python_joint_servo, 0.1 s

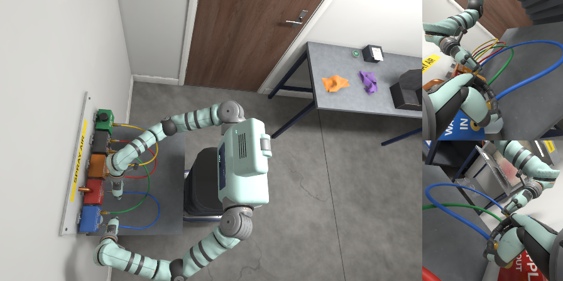R joints 63 9 -37 64 91 -84 -21, 527 92 151, 12 4 -99, 0 100 4, 1, tips 14 28 91, 16 46 92, 6 38 52. L joints 45 44 -23 77 120 -100 -40, 530 233 145, 13 -5 -99, 1 100 -5, 1, tips 13 -28 90, 16 -46 92, 6 -38 53. Torso joints 330. Base. Camera 335 251 1391, -18 -33 -93, -98 1 19
right.servo_j([1.107, 0.148, -0.647, 1.121, 1.585, -1.472, -0.363])
right.gripper.move(0.001)
right.move_thumb(0.014, 0.028, 0.091)
right.move_index(0.016, 0.046, 0.092)
right.move_middle(0.006, 0.038, 0.052)
left.servo_j([0.784, 0.770, -0.394, 1.342, 2.096, -1.750, -0.691])
left.gripper.move(0.001)
left.move_thumb(0.013, -0.028, 0.090)
left.move_index(0.016, -0.046, 0.092)
left.move_middle(0.006, -0.038, 0.053)
torso.move(0.330)
base.move(0.000, 0.000, 0.000)

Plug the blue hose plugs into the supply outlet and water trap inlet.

right.servo_j([1.118, 0.115, -0.646, 1.048, 1.557, -1.423, -0.414])
right.gripper.move(0.000)
right.move_thumb(0.016, 0.040, 0.085)
right.move_index(0.018, 0.034, 0.085)
right.move_middle(0.006, 0.037, 0.053)
left.servo_j([0.789, 0.758, -0.395, 1.320, 2.077, -1.742, -0.706])
left.gripper.move(0.000)
left.move_thumb(0.016, -0.040, 0.084)
left.move_index(0.018, -0.034, 0.085)
